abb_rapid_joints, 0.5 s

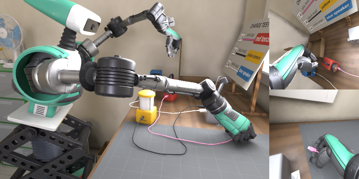R joints 118 40 -114 75 -121 56 -67, 763 -275 -4, 33 25 -91, 58 -81 -1, 4, tips 18 32 106, 18 60 107, 7 44 65, -10 41 58, -21 40 53. L joints 147 20 -102 84 84 -99 74, 599 85 252, -3 20 -98, -93 -36 -5, 0, tips 15 -38 124, 17 -57 125, 6 -43 74, -10 -40 66, -22 -39 59. Torso joints 105. Base. Camera 363 -823 351, 5 95 -29, 100 -6 -1
T_ROB_R: MoveAbsJ [118.3,40.1,-114.1,74.6,-120.6,56.5,-67.3], vmax, fine, tool0;
T_ROB_R: g_MoveTo 4.3;
T_ROB_R: Set_thumb [18.0,32.5,106.2];
T_ROB_R: Set_index [18.2,59.5,107.2];
T_ROB_R: Set_middle [6.6,44.0,64.6];
T_ROB_R: Set_ring [-9.8,40.6,58.2];
T_ROB_R: Set_little [-21.5,40.1,52.8];
T_ROB_L: MoveAbsJ [147.0,20.4,-102.1,84.4,83.7,-99.1,73.9], vmax, fine, tool0;
T_ROB_L: g_MoveTo 0.0;
T_ROB_L: Set_thumb [15.2,-37.8,124.3];
T_ROB_L: Set_index [16.5,-56.5,125.2];
T_ROB_L: Set_middle [6.4,-43.4,74.4];
T_ROB_L: Set_ring [-9.7,-40.3,65.6];
T_ROB_L: Set_little [-21.6,-39.5,59.2];
Set_torso [104.7];
Set_base [0.0,0.0,0.0];

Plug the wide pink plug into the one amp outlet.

T_ROB_R: MoveAbsJ [119.4,40.5,-113.5,75.2,-119.4,57.7,-68.4], vmax, fine, tool0;
T_ROB_R: g_MoveTo 0.0;
T_ROB_R: Set_thumb [18.0,42.0,101.6];
T_ROB_R: Set_index [19.9,49.9,103.1];
T_ROB_R: Set_middle [6.6,45.0,63.6];
T_ROB_R: Set_ring [-9.7,42.0,56.8];
T_ROB_R: Set_little [-21.7,41.8,51.3];
T_ROB_L: MoveAbsJ [147.1,20.5,-102.1,84.5,83.8,-99.2,73.9], vmax, fine, tool0;
T_ROB_L: g_MoveTo 0.3;
T_ROB_L: Set_thumb [15.3,-37.4,124.3];
T_ROB_L: Set_index [16.5,-56.7,125.2];
T_ROB_L: Set_middle [6.4,-43.4,73.9];
T_ROB_L: Set_ring [-9.7,-40.3,65.8];
T_ROB_L: Set_little [-21.4,-39.5,59.3];
Set_base [0.1,0.1,0.0];
